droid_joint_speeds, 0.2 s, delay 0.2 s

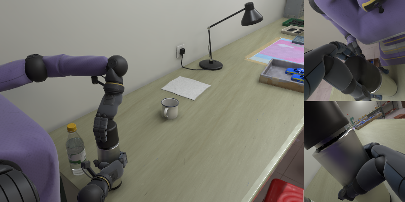R joints -2 14 -25 127 4 -36 83, 453 -62 113, 38 87 -32, 92 -40 0, 67, tips 17 -4 106, 26 79 107, 7 79 107. L joints 101 -2 -84 63 126 -91 -81, 450 -70 252, 0 -1 -100, 86 52 -1, 82, tips 17 8 105, 26 -89 107, 7 -89 107. Torso joints 271. Camera 38 -637 766, 64 57 -51, 67 -74 0

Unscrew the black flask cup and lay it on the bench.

[0.00, 0.00, 0.00, 0.00, 0.00, 0.00, 0.00, 0.36, 0.000, 0.000, 0.000, 0.000, 0.000, 0.000, 0.000, 0.000, 0.000, 0.00, 0.00, 0.00, 0.00, 0.00, 0.00, 0.00, 0.08, 0.001, -0.024, 0.005, 0.000, 0.019, 0.000, 0.000, 0.018, 0.000, 0.000]
